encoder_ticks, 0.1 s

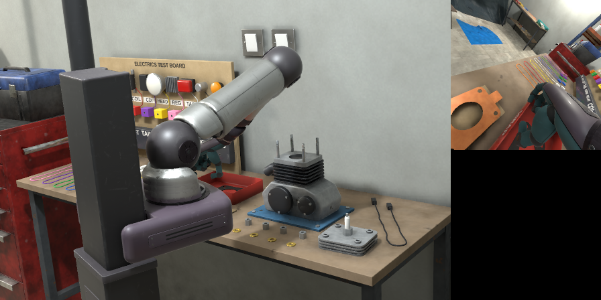R joints -7 69 56 83 -14 44 -81, 370 433 871, -4 6 -100, -60 79 7, 27, tips 16 17 107, 16 76 108, 6 44 74, -10 40 66, -21 39 60. Torso joints 697. Base. Camera -523 -1169 1451, 50 82 -26, 84 -54 -7
1970,2834,2687,2995,1884,2544,1124,27,16,17,107,16,76,108,6,44,74,-10,40,66,-21,39,60,697,0,0,2048

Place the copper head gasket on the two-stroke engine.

2006,2754,2674,3179,1870,2448,1160,28,16,17,107,16,76,108,6,44,74,-10,40,66,-21,39,60,697,0,0,2048
